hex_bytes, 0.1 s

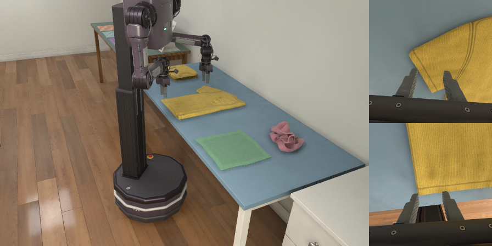R -113 850 1829, 2 100 -5, 42 -6 -91, 42. L 168 839 2049, 3 100 -5, 43 -6 -90, 45. Base. Camera 1686, 1 50 87, 100 -2 0

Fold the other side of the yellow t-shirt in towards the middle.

7FE7F08028008008009F38007EA7FF8077F6800962800800800
